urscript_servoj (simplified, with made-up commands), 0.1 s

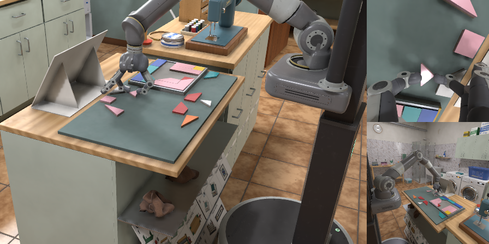R joints -24 52 -12 82 0 52 -28, 684 186 24, 4 2 -100, 93 37 4, 24, tips 0 -26 158, 30 114 166, 0 22 160, -30 114 166. Torso joints 780. Base. Camera -215 1496 756, 40 -78 -48, -88 -48 5
servoj([-0.4204, 0.9148, -0.2031, 1.4299, -0.0030, 0.9080, -0.4876])
rq_move(214)
set_thumb([0.000, -0.026, 0.158])
set_index([0.030, 0.114, 0.166])
set_middle([0.000, 0.022, 0.160])
set_ring([-0.030, 0.114, 0.166])
set_torso([0.780])
set_base([0.000, 0.000, 0.0000])

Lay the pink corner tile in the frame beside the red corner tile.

servoj([-0.4211, 0.9112, -0.2039, 1.4302, -0.0047, 0.9115, -0.4880])
rq_move(220)
set_thumb([0.000, -0.024, 0.157])
set_index([0.030, 0.118, 0.162])
set_middle([0.000, 0.020, 0.159])
set_ring([-0.030, 0.118, 0.162])
